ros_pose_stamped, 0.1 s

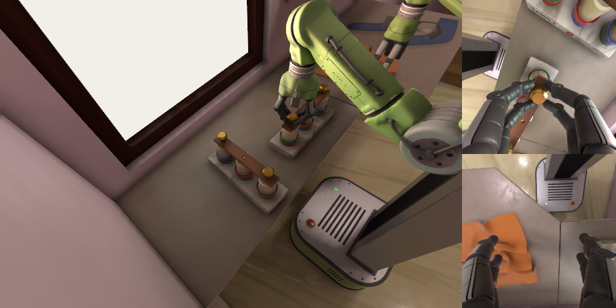R 232 -202 138, 0 0 -100, 0 100 0, 126, tips 18 -74 147, 18 74 147, -18 74 147, -18 -74 147. L 327 176 133, 1 0 -100, 91 42 0, 14, tips 18 15 147, 18 -15 147, -18 -14 147, -18 15 147. Base. Camera 111 602 603, 45 -37 -81, -72 -69 -9
right_pose: {position: {x: 0.2321, y: -0.2022, z: 0.1382}, orientation: {x: 0.000, y: -1.000, z: 0.000, w: 0.000}}
right_gripper: {position: 0.1261}
right_thumb: {thumb_x: 0.0184, thumb_y: -0.0738, thumb_z: 0.1467}
right_index: {index_x: 0.0184, index_y: 0.0737, index_z: 0.1467}
right_middle: {middle_x: -0.0184, middle_y: 0.0737, middle_z: 0.1467}
right_ring: {ring_x: -0.0184, ring_y: -0.0737, ring_z: 0.1467}
left_pose: {position: {x: 0.3267, y: 0.1764, z: 0.1331}, orientation: {x: 0.540, y: 0.841, z: 0.000, w: 0.004}}
left_gripper: {position: 0.0135}
left_thumb: {thumb_x: 0.0184, thumb_y: 0.0145, thumb_z: 0.1471}
left_index: {index_x: 0.0184, index_y: -0.0150, index_z: 0.1469}
left_middle: {middle_x: -0.0184, middle_y: -0.0145, middle_z: 0.1468}
left_ring: {ring_x: -0.0184, ring_y: 0.0148, ring_z: 0.1468}
base: {forward: 0.0000, left: 0.0000, turn_left: 0.000}

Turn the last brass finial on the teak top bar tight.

right_pose: {position: {x: 0.2320, y: -0.2022, z: 0.1381}, orientation: {x: 0.000, y: -1.000, z: 0.000, w: 0.000}}
left_pose: {position: {x: 0.3270, y: 0.1765, z: 0.1339}, orientation: {x: 0.329, y: 0.944, z: 0.001, w: 0.003}}
left_gripper: {position: 0.0136}
left_index: {index_x: 0.0184, index_y: -0.0153, index_z: 0.1463}
left_middle: {middle_x: -0.0184, middle_y: -0.0151, middle_z: 0.1471}
left_ring: {ring_x: -0.0184, ring_y: 0.0151, ring_z: 0.1465}
